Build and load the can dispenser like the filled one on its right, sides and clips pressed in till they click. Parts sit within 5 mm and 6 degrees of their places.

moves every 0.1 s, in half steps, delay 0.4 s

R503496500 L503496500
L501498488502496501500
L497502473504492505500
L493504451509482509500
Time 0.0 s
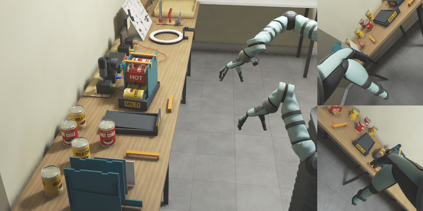C532 R588723670500600500401500515081t513490603i518589604m503590605e663667719 L595729578500600500599500485081t513510603i518411604m503410605e641726517

L491508430513472512500
L490510417517464517500
L488512410520458520500
L488516410520456520500
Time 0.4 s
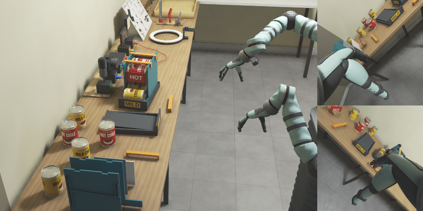C532 R588723670500600500401500515081t513490603i518589604m503590605e663667719 L594730574498600502599502490081t513510603i518411604m503410605e642727515

L488518413519454521500
L488526417519454521500
L488536420519456521500
L493544431519460518500
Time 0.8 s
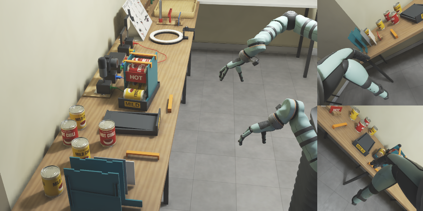C532 R588723670500600500401500515081t513490603i518589604m503590605e663667719 L591733556483598514597514520081t513510603i518411604m503410605e656731503

L494548449514468515500e551514497
L498544472509476511500e532512503
L501534488507484507500
L502518497
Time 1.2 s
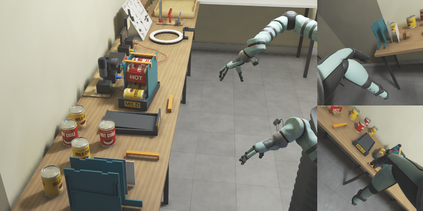C532 R588723670500600500401500515081t513490603i518589604m503590605e663667719 L588739538463591519582522553081t513510603i518411604m503410605e672735496

L502506501
L502500501
hold
hold
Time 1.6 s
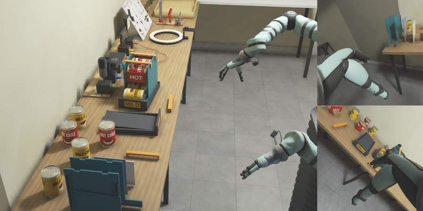C532 R588723670500600500401500515081t513490603i518589604m503590605e663667719 L587748532453586519571524567081t513510603i518411604m503410605e681738497

hold
L503496500
L503494500
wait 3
B502500499
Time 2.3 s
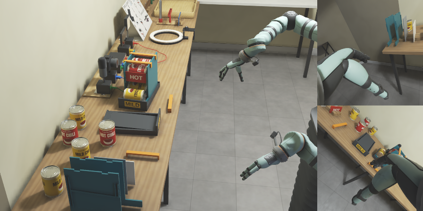C532 R588723670500600500401500515081t513490603i518589604m503590605e663667719 L587749533453586519571524567081t513510603i518411604m503410605e681738497

B507499496
L500498500500498500500 B513499493
R496502502 B519498489
B526497485
L496498502 B532497482
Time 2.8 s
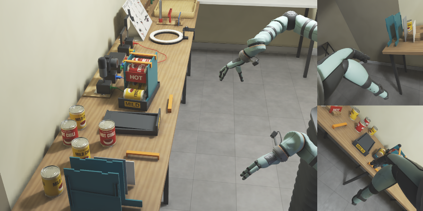C532 R588723670500600500401500515081t513490603i518589604m503590605e663667719 L586748533453586519571524567081t513510603i518411604m503410605e681738497

B538496479
B543495476
B548495473
B552495470
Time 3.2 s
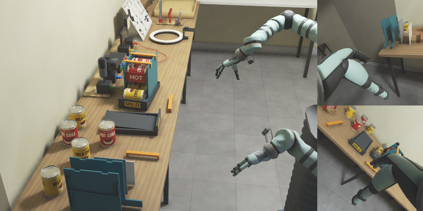C532 R583723676500600500402500519081t513490603i518589604m503590605e659667723 L577748539453586520572524565081t513510603i518411604m503410605e670738501

B556494468
B559493466
B562492465
B565492464
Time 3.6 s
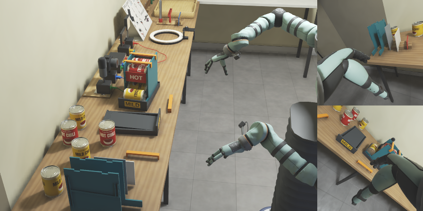C532 R570723690500600500403500526081t513490603i518589604m503590605e650667731 L554748554455586524577524559081t513510603i518411604m503410605e644738509

B567492462
B568492461
B568491461
B567491462
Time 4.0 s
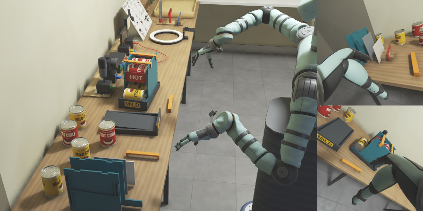C532 R555723712500600500407500536081t513490603i518589604m503590605e639667744 L525749578458586528583524551081t513510603i518411604m503410605e610738524

B566492462
B565493463
B563493464
B561492466
